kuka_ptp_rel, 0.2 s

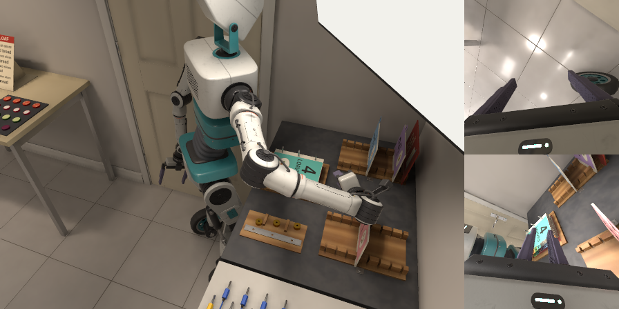R joints 70 109 -90 81 -19 90 -45, 291 -485 1030, 31 83 -46, 25 -54 -81, 26. L joints -24 21 -50 32 35 -17 -70, -181 326 393, -34 0 -94, 94 3 -34, 128. Torso joints 385. Base. Camera -299 -1128 1860, 24 71 -67, 94 -33 -2

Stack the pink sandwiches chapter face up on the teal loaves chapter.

R: PTP_REL {A1 0.34, A2 -4.69, A3 6.56, A4 -8.00, A5 -7.38, A6 6.76, A7 -1.87}
L: PTP_REL {A1 0.04, A2 -0.03, A3 -0.05, A4 -0.12, A5 0.13, A6 0.09, A7 -0.11}
